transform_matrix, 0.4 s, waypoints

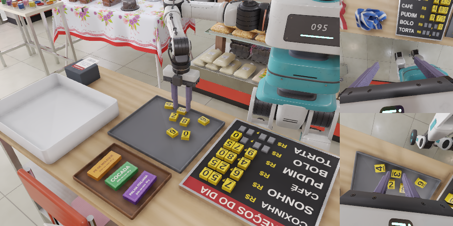R 300 -429 887, 0 0 -100, 9 100 0, 44. L 266 158 1159, 0 0 -100, 0 -100 0, 128. Base. Camera 1171 -112 1573, -73 -31 -61, -36 93 -5
right matrix: -0.996 0.087 -0.001 0.300 0.087 0.996 -0.004 -0.429 0.000 -0.004 -1.000 0.887; gripper: 0.044
left matrix: 1.000 0.001 0.000 0.266 0.001 -1.000 -0.001 0.158 0.000 0.001 -1.000 1.159; gripper: 0.128
base: 0.000 0.000 0.000

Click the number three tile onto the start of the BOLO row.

right matrix: -0.996 0.087 0.000 0.300 0.087 0.996 -0.004 -0.429 0.000 -0.004 -1.000 0.871
